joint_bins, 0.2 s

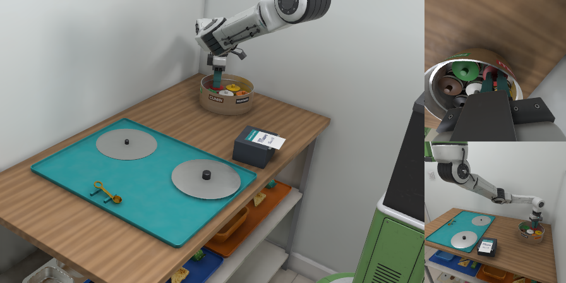R joints 13 54 64 46 -47 -81 -87, 789 -379 57, 0 0 -100, 56 -83 0, 12. Torso joints 562. Base. Camera -204 1237 893, 45 -74 -50, -82 -56 10

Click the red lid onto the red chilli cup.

128 128 128 128 128 128 128 66 128 128 128 128
